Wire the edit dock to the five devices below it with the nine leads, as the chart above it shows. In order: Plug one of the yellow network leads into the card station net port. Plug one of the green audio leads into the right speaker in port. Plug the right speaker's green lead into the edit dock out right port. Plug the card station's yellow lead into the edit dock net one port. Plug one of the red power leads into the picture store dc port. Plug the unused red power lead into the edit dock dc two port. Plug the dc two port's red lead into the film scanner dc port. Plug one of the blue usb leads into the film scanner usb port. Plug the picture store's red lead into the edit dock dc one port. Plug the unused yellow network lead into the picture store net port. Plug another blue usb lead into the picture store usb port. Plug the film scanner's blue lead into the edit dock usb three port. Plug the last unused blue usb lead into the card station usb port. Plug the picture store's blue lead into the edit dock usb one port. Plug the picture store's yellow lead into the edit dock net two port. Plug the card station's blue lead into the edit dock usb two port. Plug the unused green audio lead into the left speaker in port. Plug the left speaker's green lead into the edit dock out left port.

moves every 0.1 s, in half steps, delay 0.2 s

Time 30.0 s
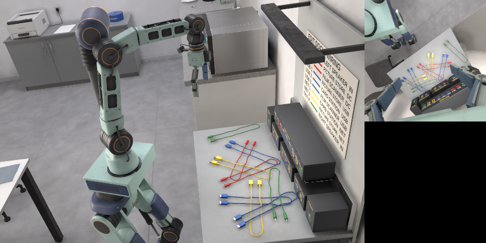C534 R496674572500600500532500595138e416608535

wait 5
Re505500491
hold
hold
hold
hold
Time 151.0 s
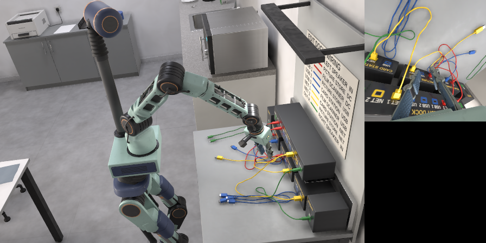C534 R559750544527593526431500572031e469632517

R451514477502432501500
R448526475500430500500
R450530476500432500500
R450532476500432500500
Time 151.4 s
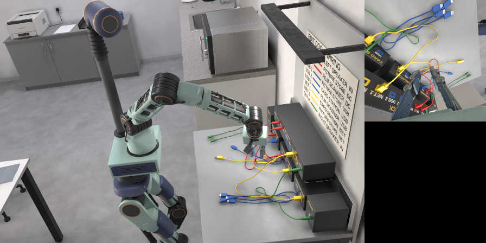C534 R546746538508593537402500521031e465637506

R451532475500432500500
R451534475500430500500
R451534477500432500500
R450534476500432500500
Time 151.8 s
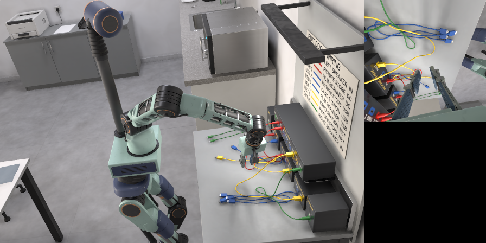C534 R535753532489593536405500469031e467645499

R451534475500434500500
R451536475500432500500
R452536476499432502500
R452534476499434502500
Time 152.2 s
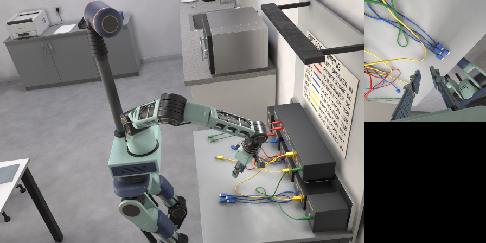C534 R524760527473593526432500426031e469650496

R458530478498442499500
R467524483498456499500e497506495
R482514490500474500500
hold
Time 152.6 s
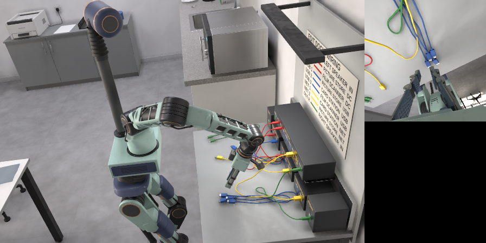C534 R514768522463593509475500403031e470653496

hold
hold
hold
hold
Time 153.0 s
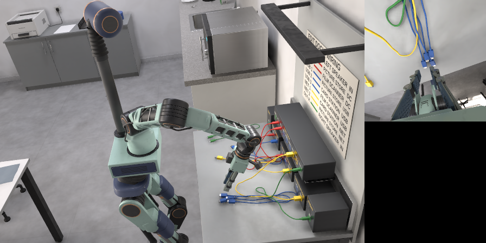C534 R512769520463593505486500401031e470654495

R485516506500498500500
R473532511
R470538511500498500500
R474538509498498499500
R484536507
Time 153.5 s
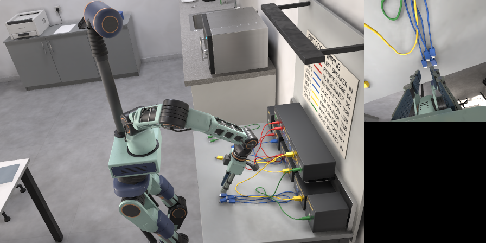C534 R508774522462593505488500401031e470654494

R495534503
R506526508
R514520514
R520514514
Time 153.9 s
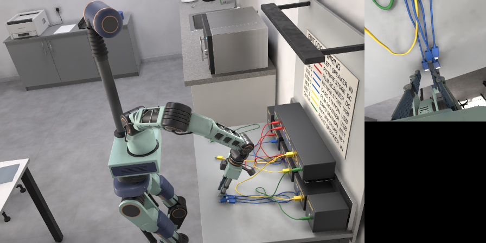C534 R505781523463593504488500401031e472657494

R524508509500500500469
R520506501
R511506493
hold
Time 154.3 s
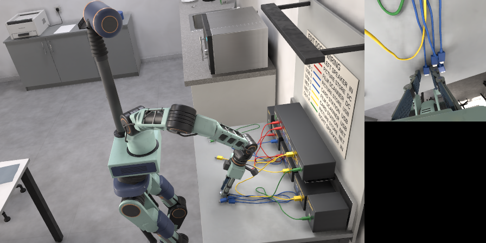C534 R509784526462592504489500401028e476661495

R499504494
R499504494
hold
hold
